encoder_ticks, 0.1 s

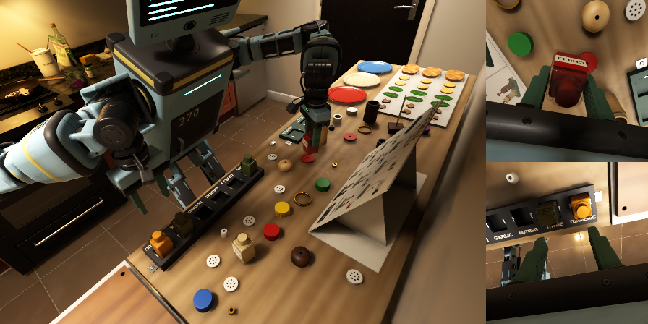R joints 133 84 -87 130 -75 104 50, 343 -375 1039, 0 1 -100, -2 -100 -1, 55. L joints 127 30 -98 98 -80 85 -62, 505 114 975, -1 -3 -100, -78 63 -1, 44. Torso joints 413. Base. Camera 805 -542 1479, -53 56 -64, 78 62 -10
3560,2999,1060,3530,1195,3229,2614,55,3493,2386,933,3160,1143,3017,1346,44,413,0,0,2048

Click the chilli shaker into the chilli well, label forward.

3560,2999,1060,3531,1195,3229,2614,55,3500,2331,969,3192,1166,3028,1311,35,413,0,0,2048
